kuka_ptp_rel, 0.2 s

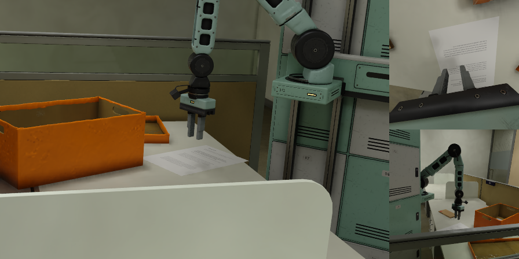R joints 65 41 1 136 -9 2 -37, 364 -422 102, 0 0 -100, -32 -95 0, 28. Torso joints 729. Camera 2017 366 596, -87 -42 -25, -45 89 7

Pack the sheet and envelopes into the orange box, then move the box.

PTP_REL {A1 5.83, A2 5.26, A3 -0.79, A4 -1.42, A5 -2.46, A6 -3.75, A7 -2.46}
